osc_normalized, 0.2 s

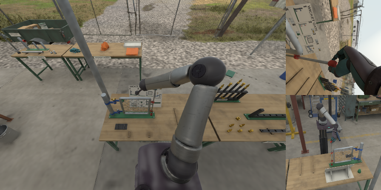R 595 47 1278, 15 -63 -76, 97 24 0, 11, tips 15 29 124, 15 64 125, 7 45 62, -10 43 56, -22 42 51. Base. Head 0 50. Camera 20 154 1867, 64 0 -77, 0 -100 0

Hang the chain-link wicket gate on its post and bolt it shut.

[-0.007, 0.006, -0.105, 0.000, 0.000, 0.000, 1.00, 0.000, 0.000, 0.000, 0.000, 0.000, 0.000, 0.000, 0.000, 0.000, 0.000, 0.000, 0.000, 0.000, 0.000, 0.000, 0.000, 0.000, 0.000, 0.000, 0.000]
